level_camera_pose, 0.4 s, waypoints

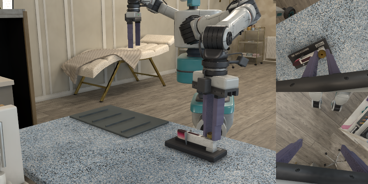R -21 153 1691, 0 100 0, -26 0 -97, 128. L 198 320 827, 0 100 0, 48 0 -88, 25. Camera 387, 0 23 97, 100 1 0
R495538673500600500474500403128 L549580457500600500548500412025

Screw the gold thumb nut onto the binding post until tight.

L549580457500600500487500401022
